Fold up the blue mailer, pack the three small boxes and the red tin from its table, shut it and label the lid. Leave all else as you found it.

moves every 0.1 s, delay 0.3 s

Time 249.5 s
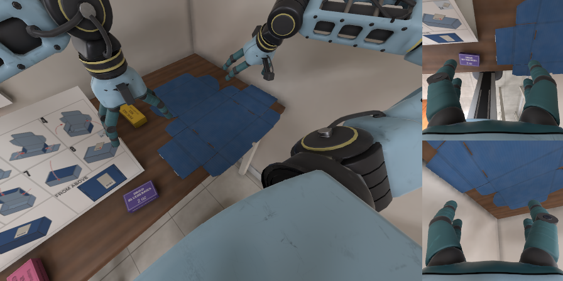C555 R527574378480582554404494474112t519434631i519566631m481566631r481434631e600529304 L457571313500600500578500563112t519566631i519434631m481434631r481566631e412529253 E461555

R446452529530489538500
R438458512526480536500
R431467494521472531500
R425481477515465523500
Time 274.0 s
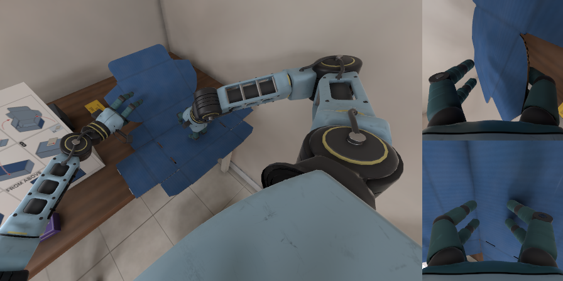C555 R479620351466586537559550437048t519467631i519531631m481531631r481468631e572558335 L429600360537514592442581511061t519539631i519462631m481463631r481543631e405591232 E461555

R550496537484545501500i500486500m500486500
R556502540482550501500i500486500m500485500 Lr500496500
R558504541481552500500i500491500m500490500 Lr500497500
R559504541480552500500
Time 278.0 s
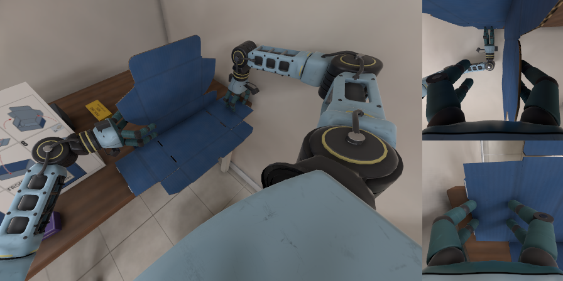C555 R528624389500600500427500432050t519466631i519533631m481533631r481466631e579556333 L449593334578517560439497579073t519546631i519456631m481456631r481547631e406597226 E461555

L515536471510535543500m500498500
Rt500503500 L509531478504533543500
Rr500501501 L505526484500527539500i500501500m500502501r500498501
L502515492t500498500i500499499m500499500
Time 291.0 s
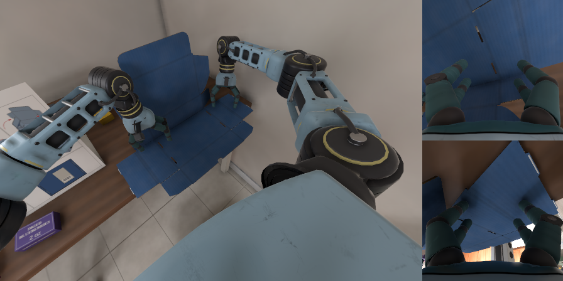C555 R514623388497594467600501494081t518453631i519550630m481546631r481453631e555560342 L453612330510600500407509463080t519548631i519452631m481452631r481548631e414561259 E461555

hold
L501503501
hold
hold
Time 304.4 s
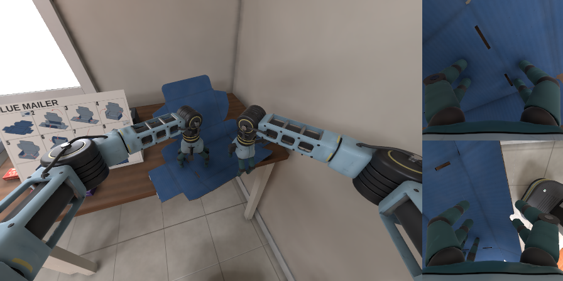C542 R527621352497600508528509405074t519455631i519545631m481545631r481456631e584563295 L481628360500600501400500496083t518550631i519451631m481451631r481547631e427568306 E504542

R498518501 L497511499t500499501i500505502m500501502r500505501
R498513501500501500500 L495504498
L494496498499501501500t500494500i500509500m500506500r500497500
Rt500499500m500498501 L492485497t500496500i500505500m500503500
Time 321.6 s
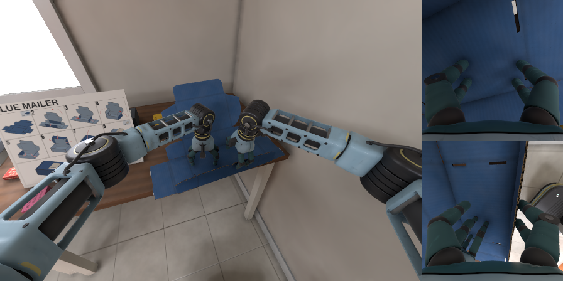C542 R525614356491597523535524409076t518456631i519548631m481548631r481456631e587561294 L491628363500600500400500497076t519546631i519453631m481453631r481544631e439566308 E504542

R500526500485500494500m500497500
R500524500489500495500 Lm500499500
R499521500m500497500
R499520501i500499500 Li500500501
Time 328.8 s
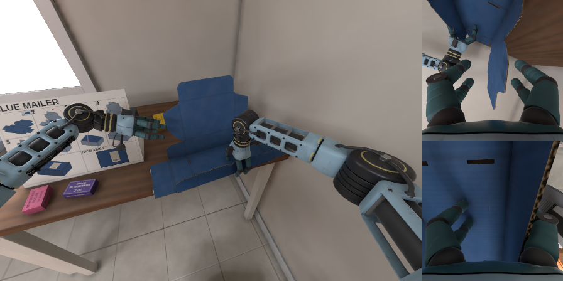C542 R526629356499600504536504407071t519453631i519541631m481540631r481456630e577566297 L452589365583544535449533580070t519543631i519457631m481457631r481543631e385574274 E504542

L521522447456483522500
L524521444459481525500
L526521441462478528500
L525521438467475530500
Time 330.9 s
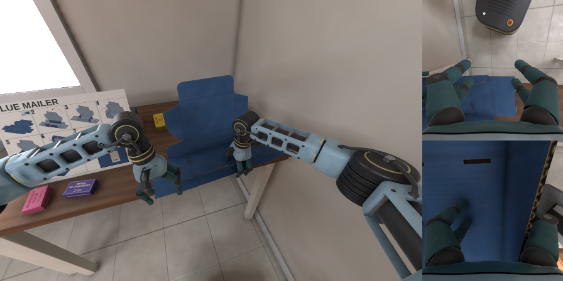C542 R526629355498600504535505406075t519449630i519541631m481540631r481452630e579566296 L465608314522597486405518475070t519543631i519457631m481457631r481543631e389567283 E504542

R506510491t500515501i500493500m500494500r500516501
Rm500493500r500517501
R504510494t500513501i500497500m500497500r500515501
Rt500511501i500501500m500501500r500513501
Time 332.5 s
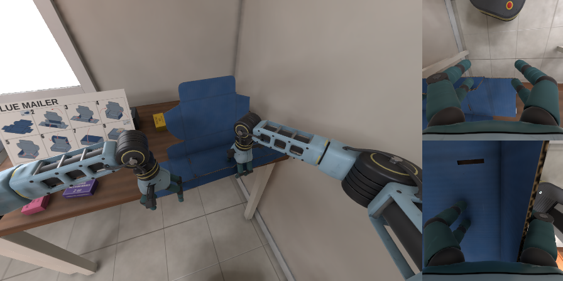C542 R527629353498600505532505405065t518451630i519532631m481532631r481452630e581566295 L464620315515599502404515478070t519543631i519457631m481457631r481543631e388569281 E504542

Rt500510501i500502500m500502500r500513501 L502501543
R504511495t500509501i500506500m500506500r500510501 L510499542499499502500
Rt500508501i500507500m500506500r500509501 L519498541497499503500
Rm500506500 L526497538496499505500
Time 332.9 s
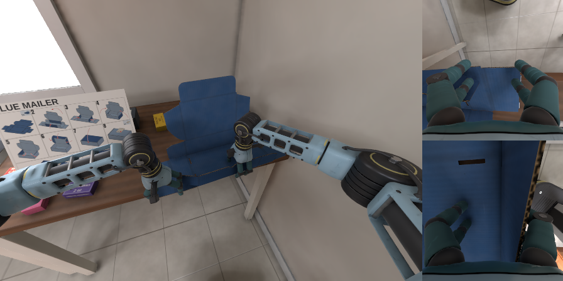C542 R527629353498600505532505405063t518453630i519531631m481532631r481453630e581566296 L462624326513599508403515481070t519543631i519457631m481457631r481543631e389571281 E504542

Rt500508501i500504500r500508501 L530498536495500506500
Rt500510501i500499500m500499500r500512501 L532499533496500506500
Rt500514501i500491500m500491500r500517501 L534500530497500505500
L537501521
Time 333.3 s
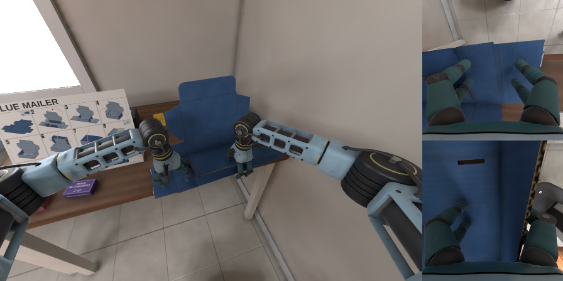C542 R527629353499600504532505405069t518452630i519538631m481538631r481452630e581566296 L468624339510599504403511479070t519543631i519457631m481457631r481543631e399573291 E504542

Ri500493499 L539501508499500503500
L536501496
Rt500511501i500501500m500500499r500514501 L529501489
Rt500510501i500503501m500502500r500513501 L520500489
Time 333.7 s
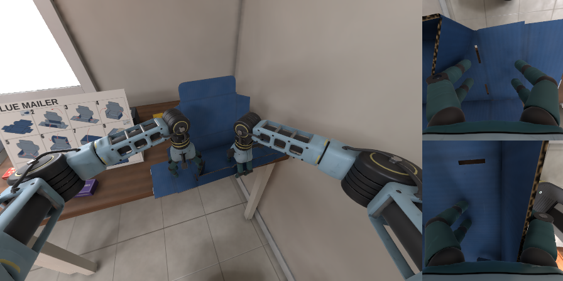C542 R527629353498600505532505405062t518453630i519531631m481532631r481453630e581566295 L478624348505600500402505479070t519543631i519457631m481457631r481543631e414573300 E504542

Rt500509501i500505501m500504501r500511501 L512500491
Rm500504501r500510501 L500500500
Rt500509501i500504500m500504500 L487500511
Rt500508501r500510501 L472499513
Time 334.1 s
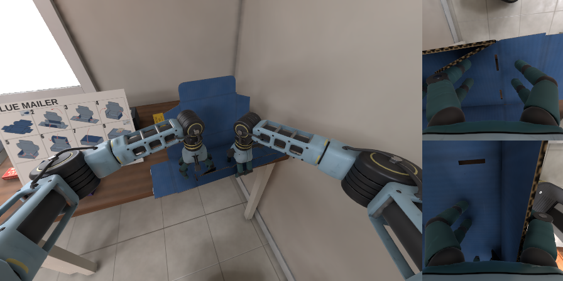C542 R527629353498600505532505405062t518453630i519531631m481531631r481453630e581566295 L487624345503600500402503479070t519543631i519457631m481457631r481543631e422573303 E504542

L460498504501500498500
Rt500511501i500498500m500497500r500513501 L455498489503499496500t500488500i500512500m500512500r500488500
Rt500513500i500495499m500494499r500516500 L456498475504499495500t500487500
Ri500494499m500493499r500517500 L456493479504497495500t500499500i500502500m500502500r500498500
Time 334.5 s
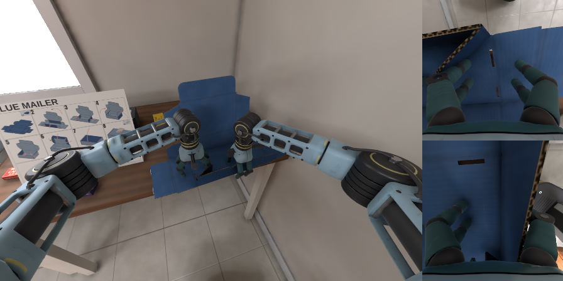C542 R527629353498600505532505405067t518452630i519535631m481535631r481452630e581566295 L483624347503600500402503479070t519543631i519457631m481457631r481543631e420573302 E504542

L453485497503494496500t500495499i500508499m500509499r500491499e459488474
R504511495t500510501i500500501m500500501r500514501 L448478516502492497500t500497500i500503500m500504500r500497500
Ri500503501m500503501r500512501 L446474529502490498500t500492500i500510499m500510499r500491499
Rt500508501m500504501r500511501 L449475536501490498500t500499500i500501500m500501500r500499500
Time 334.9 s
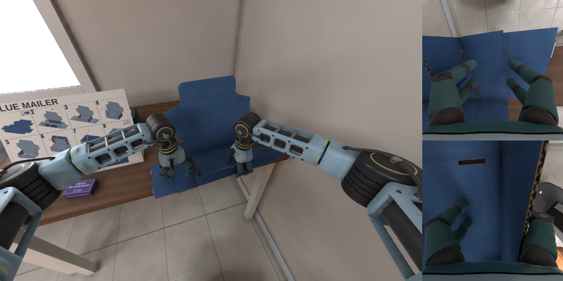C542 R527629353498600505532505405062t518454630i519532631m481532630r481453630e581566295 L469623342509600504403509478051t519533631i519466631m481466631r481534631e404573294 E504542

Ri500503500m500503500r500510501 L458480542501492499500
Rt500508501i500503500m500503500 L469487547501495499500
Ri500503500r500510501 L480493550
Rt500507501m500502500 L487499550t500506500i500493500m500492500r500508500
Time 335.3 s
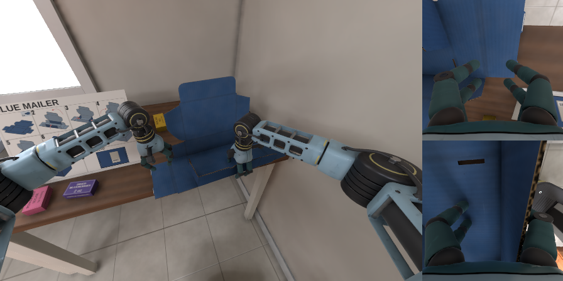C542 R527629353499600504532505405063t518454630i519533631m481533631r481453630e581566296 L450615351512599508406514468042t519530631i519471631m481472631r481529631e395569289 E504542

Ri500502500r500509501 L492504548
L497511541
L503519530
L508525519
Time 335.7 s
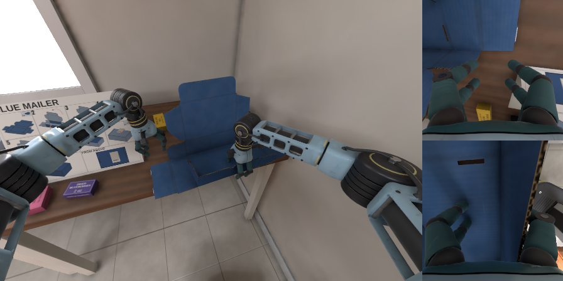C542 R527629353499600504532505405066t518454630i519535631m481536631r481453630e581566295 L442613367513599508407515465050t519534631i519467631m481467631r481533631e400567294 E504542

L510528511
Rr500510501 L510525500500500501500t500505500i500495500m500496500r500504500
Rt500508501 L510517486497500500500
L510509474495500498500
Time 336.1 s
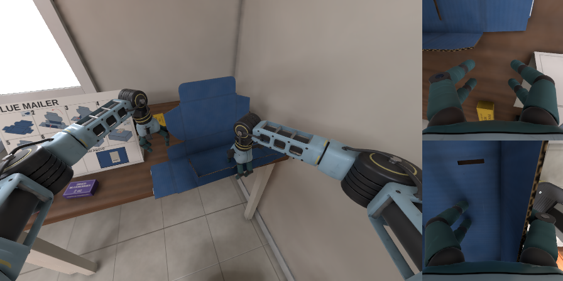C542 R527629352499600504532505405067t518454630i519536631m481536631r481453630e581566295 L442619377513599508408515465057t519537631i519464631m481463631r481537631e410567300 E504542

L510504467492500497500
L514502465492500497500t500502500i500497500m500497500r500503500
L519501466494500498500
L527500469498500500500
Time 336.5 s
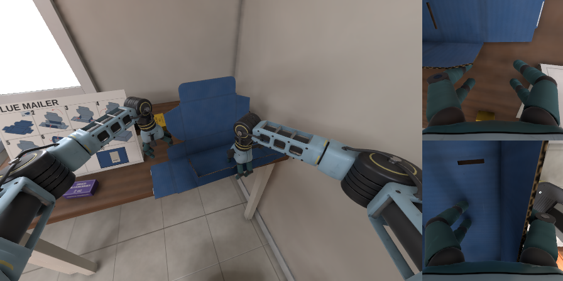C542 R527629352499600504532505405067t518454630i519536631m481536631r481453630e581566295 L445624372513599505408515465066t519541631i519459631m481460631r481540631e410570299 E504542

L535499475503500504500i500498500
L541498481506500507500
L545498486507500510500
L547499492505500510500
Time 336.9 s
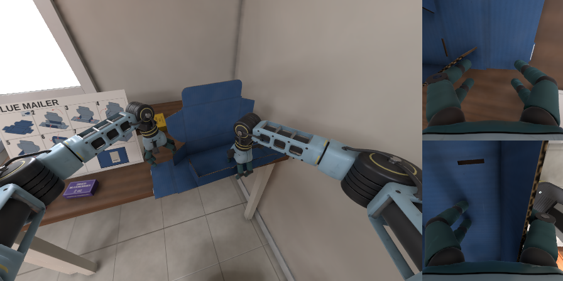C542 R527629352499600504532504405067t518454630i519536631m481536631r481453630e581566295 L452625362515599501408514463069t519543631i519458631m481458631r481543631e405572296 E504542

Ri500499500m500499500 L547502496501500510500
L544504505497500508500
L538506515495500506500i500501500
L528506522495500504500
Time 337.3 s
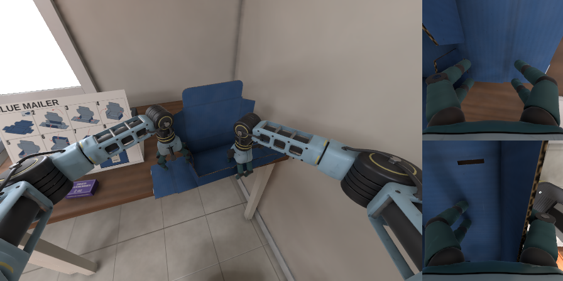C542 R527629353499600504532504405067t518453630i519536631m481536631r481453630e581566296 L465624357505600507407507464070t519543631i519457631m481458631r481543631e409572298 E504542

L517504522
Ri500501500m500501500 L508502518m500498500
L503500511
Rt500507501r500509501
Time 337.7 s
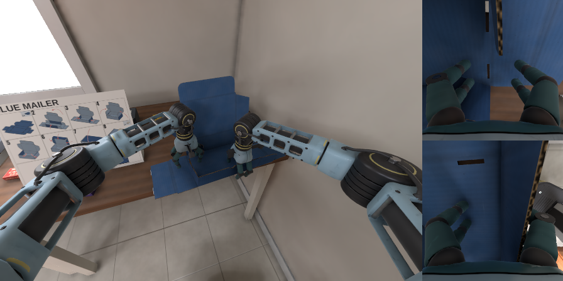C542 R527629353499600504532505405066t518454630i519536631m481536631r481453630e581566296 L476626362498600502407499464070t519543631i519457631m481458631r481543631e424572304 E504542

hold
Rt500508501m500499500r500510501
Rt500509501i500498500m500498500r500512501 Lm500498500
Ri500497500m500497500
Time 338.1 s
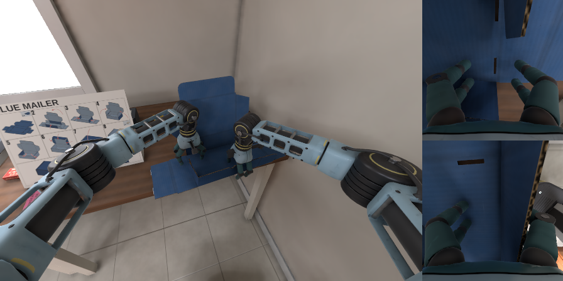C542 R527629352499600504532505405067t518453630i519536631m481536631r481452630e581566296 L477626365498600501407498464069t519543631i519457631m481458631r481543631e430571306 E504542

Lm500498501
Ri500499500m500499500 L502501501
Rt500508501i500501500r500511501 L502501502
Ri500502500m500501500r500510501
hold
Rm500502500
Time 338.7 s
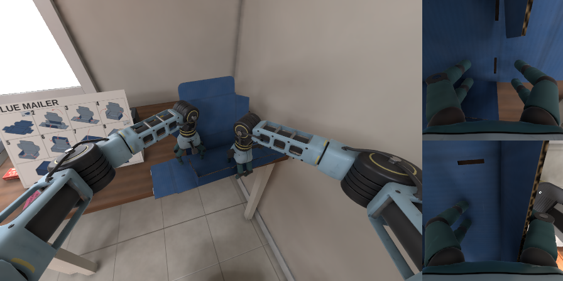C542 R527629353499600504532505405064t518453630i519534631m481534631r481452630e581566296 L477626365498600502407498464069t519543631i519457631m481456631r481543631e430571306 E504542

Ri500501500
Rt500507501i500501500r500509501 Lm500500499
Rt500508501m500499500r500510501
Ri500499500r500511501 L501500501m500500499
Rt500509501m500498500
L498499491
L493497478501500500500
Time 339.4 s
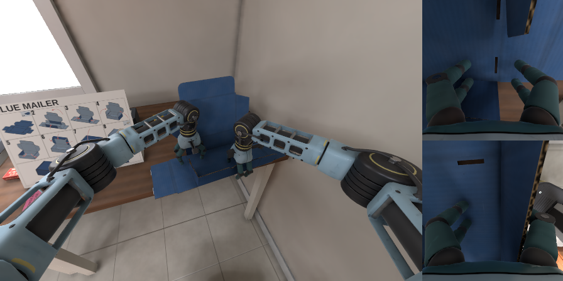C542 R527629352499600504532505405066t518453630i519536631m481536631r481452630e581566296 L478626366498600502407498464069t519543631i519457631m481456631r481543631e431571306 E504542

Rt500508501m500500501 L479496473503500497500
Ri500501500m500501500r500510501 L464494477506501494500m500501500
L452495485504500492500
L446497490500500492500t500503500i500497500m500498500r500503500
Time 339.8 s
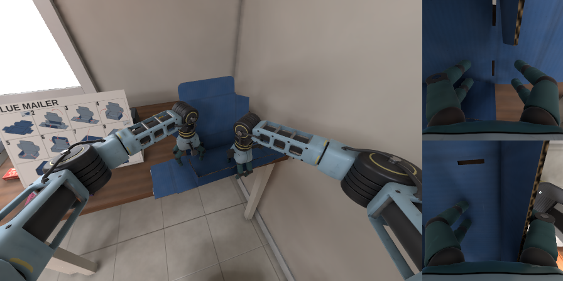C542 R527629352499600504532505405066t518454630i519535631m481535631r481452630e581566295 L476626362498600503407499464069t519543631i519457631m481456631r481543631e428571305 E504542

L446497485497499491500t500515500i500485500m500486500r500515500
Rm500499500 L448496476497497489500m500485500
Ri500499500r500511501 L455492461501493487500
L462488447505490485500r500505500
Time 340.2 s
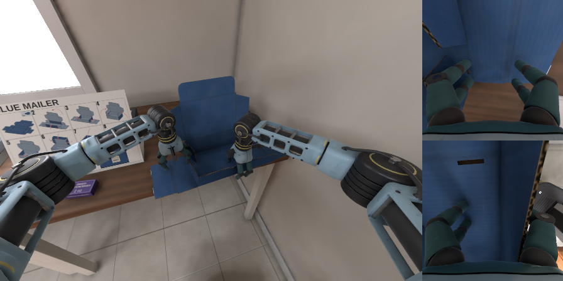C542 R527629353499600504532505405066t518453630i519536631m481536631r481452630e581566296 L462624357506600507407508464073t519545631i519456631m481456631r481544631e409573298 E504542

L469486437508488484500m500498500
Ri500500499r500510501 L473485432508487483500
Ri500501500 L475490432508488483500
Rm500501500 L476498435507489485500
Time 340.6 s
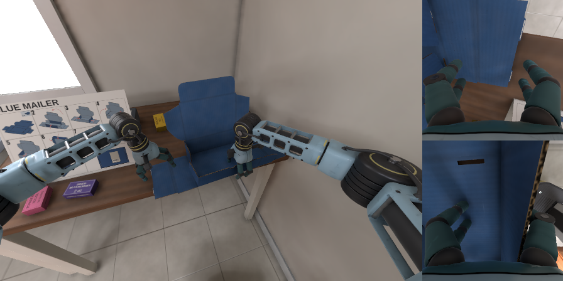C542 R527629353499600504532505405066t518454630i519535631m481536631r481453630e581566296 L448622345520597511412523458099t519557631i519443631m481442631r481557631e391571283 E504542

L479513443505492488500
Rm500499500 L482527454503494492500e494464449
Rt500509501i500498500m500497500r500512501 L485538464501497495500
Rt500511501i500496500m500496500r500514501 L487543472
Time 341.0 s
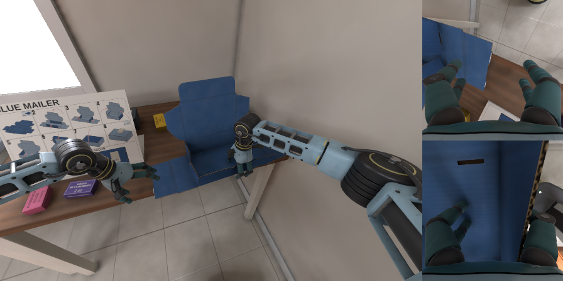C542 R527629353499600504531504405066t518453630i519536631m481536631r481452630e581566296 L439619324535591525425542450099t519558631i519442631m481442631r481558631e375558255 E504542

L491535481
Rt500510501i500499500m500499500r500513501 L495521489
Rt500509501i500501500r500511501
Rt500508501i500502500m500501500
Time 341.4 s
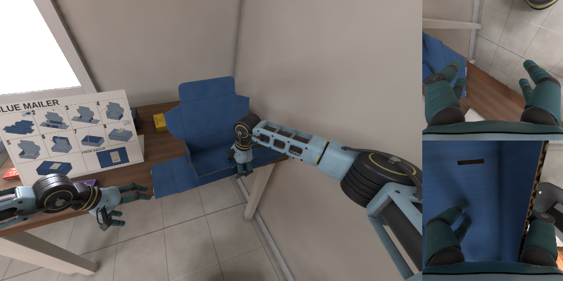C542 R527629353499600504532505405064t518454630i519534631m481534631r481453630e581566296 L434631312539588528429548448099t519558631i519442631m481442631r481558631e373549242 E504542

Ri500502500m500502500r500510501
Rt500507501i500502500
Ri500502500m500502500r500509501
Le501494504
Rt500508501i500500499m500499500r500511501 Le501489506
Rt500510501i500497500m500497500r500513501 Le502485509
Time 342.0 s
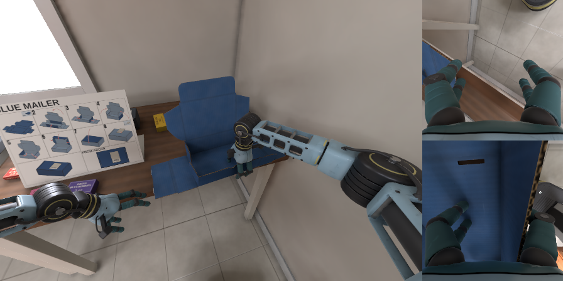C542 R527629353499600504532505405065t518454631i519535631m481535631r481453631e581566296 L433634310539588528429548448099t519558631i519442631m481442631r481558631e373548241 E504542

Rt500511500i500496499m500496499r500514500 Le503484511
Ri500497500m500497500 Le504482513
Rt500509500i500499500m500499500r500513500 Le506480516
Ri500501501m500501501r500511501 Le507477517
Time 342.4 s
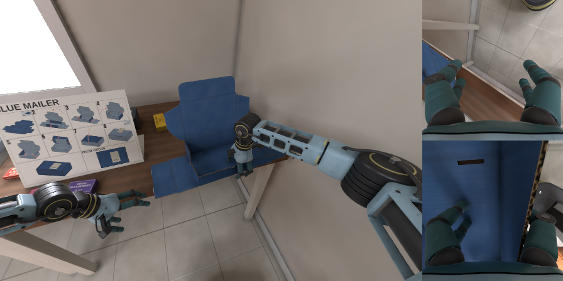C542 R527629353499600504532505405066t518454631i519535631m481535631r481453631e581566296 L433634310539588528429548448099t519558631i519442631m481442631r481558631e373546243 E504542

Rt500507501i500502500m500502500r500510501 Le509474520
Ri500503500m500502500r500509501 Le512471523
Le516468527
Rt500507501m500501500 Le520467530
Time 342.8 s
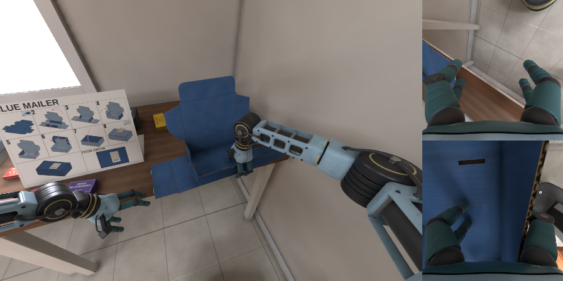C542 R527629353499600504532505405062t518455630i519533631m481533631r481454630e581566296 L433634310539588527429547448099t519558631i519442631m481442631r481558631e375539247 E504542

Rm500501500r500509501 Le522469530
Ri500501500 Le521474527
Le517481521
Rt500512501i500494500m500494500r500516501 L507500494499501501500
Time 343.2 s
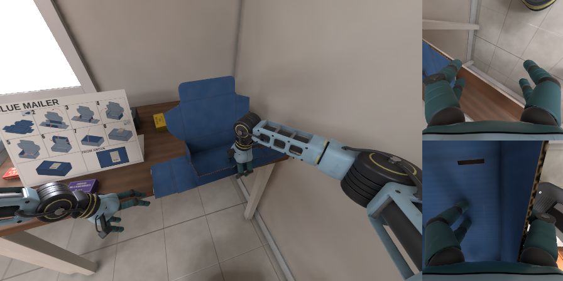C542 R527629353499600504532504405066t518454630i519535631m481535631r481453630e581566296 L433634310539588528429547448099t519558631i519442631m481442631r481558631e380529255 E504542

Rt500513500i500493499m500492499r500517500 L515501483498504503500
R503511497 L525502479497505504500e547471543
L533503483496505505500e556475549
Ri500498500m500498500r500516500 L535504493496503506500e547488542
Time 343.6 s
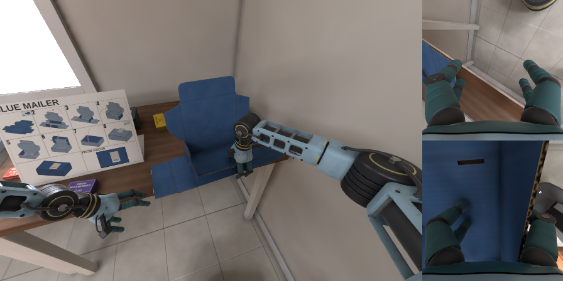C542 R527629353499600504532504405065t518454630i519535631m481535631r481453630e581566296 L433634310539588527429547448099t519558631i519442631m481442631r481558631e386521264 E504542

Ri500498500r500516500 L533504503497502505500e529499529
L524504509498501504500e512506517
L513502512
Rt500509501i500502501m500501501r500513501 L504500512499500500500
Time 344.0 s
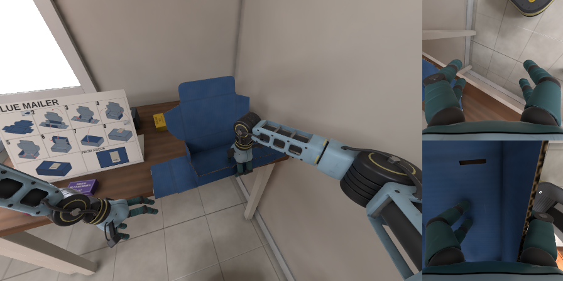C542 R527629353499600504532505405057t518456630i519529630m481529630r481455630e580566296 L442635305535591522424541450099t519558631i519442631m481442631r481558631e403512278 E504542

Rt500508501i500504501m500503501r500511501 L500500510
Ri500505501m500504501r500510501 L498500510
Rt500507501r500510501 L498500509
Ri500503500m500503500r500509501 L498500508
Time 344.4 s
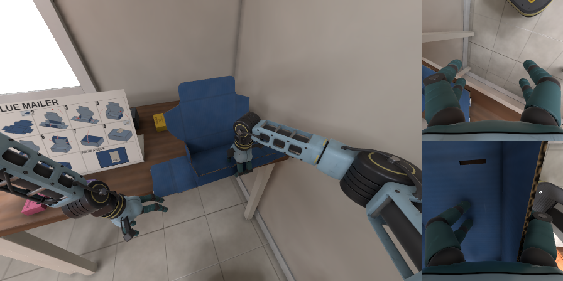C542 R527629353499600504531504405056t518456630i519528630m481529630r481455630e580566296 L447636308532593520422538450099t519558631i519442631m481442631r481558631e406514282 E504542

Rm500501500r500510501
Rt500510500i500497499m500497499r500515500 L499500504
Rt500512500i500494499m500494499r500517500
Rm500494499
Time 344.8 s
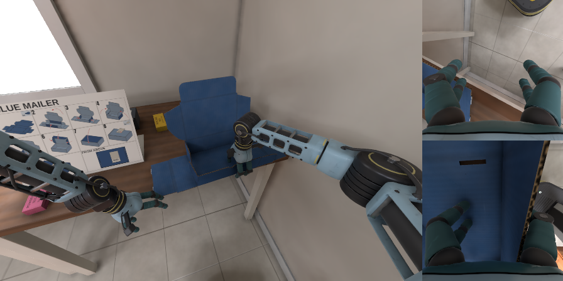C542 R527629353499600504531504405061t518455630i519533631m481533631r481454630e580566296 L446636311533592520422538450099t519558631i519442631m481443631r481558631e405514283 E504542

Lm500498499
Rt500510501i500499500m500499500r500514500 Lm500497499
Rt500508501i500502501m500501501r500513501
Rt500507501i500504501m500503501r500511501 L501500500
